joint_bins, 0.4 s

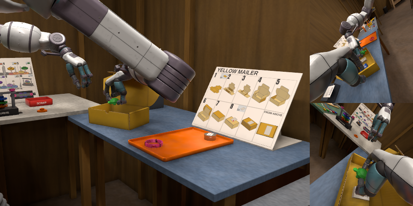R joints 57 37 -56 104 71 -61 -30, 621 -18 99, 6 4 -100, 20 98 5, 20, tips 24 30 133, 26 86 135, 8 56 78. L joints 81 62 -81 104 115 -48 -67, 619 195 174, 12 -17 -98, -1 98 -17, 20, tips 21 -38 153, 30 -78 154, 6 -78 154. Torso joints 529. Base. Camera -427 -907 362, 83 53 -19, 54 -84 0

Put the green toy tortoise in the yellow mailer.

128 116 123 122 117 129 134 11 128 128 128 128 128 128 128 128 128 128 128 128 129 128 128 129 43 128 128 128 128 128 128 128 128 128 128 128 128 128
